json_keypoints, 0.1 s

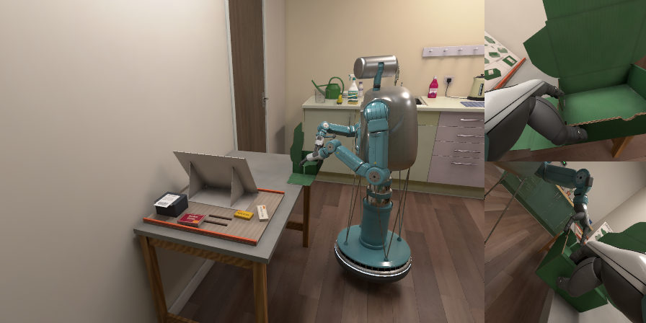R 398 -110 45, 11 24 -97, 7 97 24, 4, tips 15 39 122, 21 58 124, 4 60 124. L 395 102 62, 10 -48 -87, -97 -23 1, 93, tips 23 -7 124, 22 -111 122, 6 -119 124. Base. Camera 131 1803 771, 37 -85 -37, -93 -37 -6
{"right": {"points": [384.4, -138.5, 160.6, 396.8, -122.2, 41.7, 398.6, -98.5, 47.7], "thumb": [15.5, 39.4, 121.9], "index": [20.5, 58.2, 124.1], "middle": [3.9, 59.6, 124.3]}, "left": {"points": [383.3, 158.9, 166.3, 340.2, 88.8, 62.2, 450.4, 114.3, 60.9], "thumb": [23.5, -7.2, 124.1], "index": [22.2, -111.5, 121.9], "middle": [5.7, -119.3, 123.7]}, "base": [0.0, 0.0, 0.000]}

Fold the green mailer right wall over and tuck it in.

{"right": {"points": [384.4, -138.6, 158.6, 397.0, -120.1, 40.2, 398.5, -100.5, 45.2], "thumb": [17.5, 50.6, 117.8], "index": [20.6, 48.3, 120.0], "middle": [4.9, 54.6, 121.3]}, "left": {"points": [385.3, 147.9, 173.3, 341.7, 89.8, 63.3, 448.0, 114.5, 62.2], "thumb": [20.5, -9.2, 124.0], "index": [18.4, -114.6, 120.4], "middle": [10.1, -112.9, 125.7]}, "base": [0.1, 0.1, 0.000]}
